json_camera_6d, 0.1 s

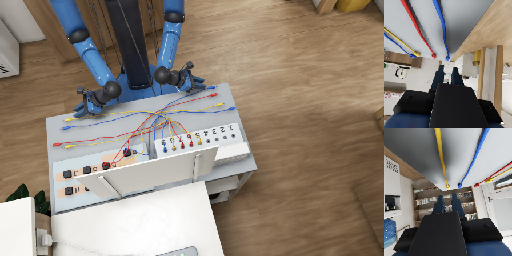R -512 -69 1322, -82 40 42, 24 89 -38, 21. L 48 -210 1403, 78 6 63, -24 -89 39, 21. Base. Camera 1248, 3 -41 -91
{"right": {"position": [-0.512, -0.069, 1.322], "rotation": [0.528, 0.213, 0.822, 0.238, 0.892, -0.384], "gripper": 0.021}, "left": {"position": [0.048, -0.210, 1.403], "rotation": [-0.584, 0.450, 0.675, -0.240, -0.891, 0.386], "gripper": 0.021}, "base": [0.000, 0.000, 0.000]}

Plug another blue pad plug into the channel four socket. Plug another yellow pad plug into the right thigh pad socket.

{"right": {"position": [-0.528, -0.061, 1.329], "rotation": [0.535, 0.213, 0.818, 0.238, 0.890, -0.388], "gripper": 0.021}, "left": {"position": [0.063, -0.206, 1.413], "rotation": [-0.583, 0.455, 0.673, -0.249, -0.889, 0.385], "gripper": 0.021}, "base": [0.000, 0.000, 0.000]}
